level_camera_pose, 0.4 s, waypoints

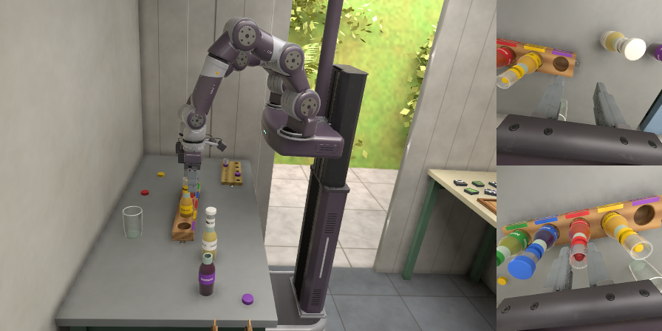R -182 570 1243, 1 100 1, 6 1 -100, 25. L -136 520 1038, 1 100 0, 6 0 -100, 46. Base. Camera 744, 3 39 92, 100 -8 0
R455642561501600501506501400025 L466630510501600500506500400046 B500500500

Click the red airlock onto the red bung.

R455647561501600500506500400000 L466630510501600499506499400046 B501500500
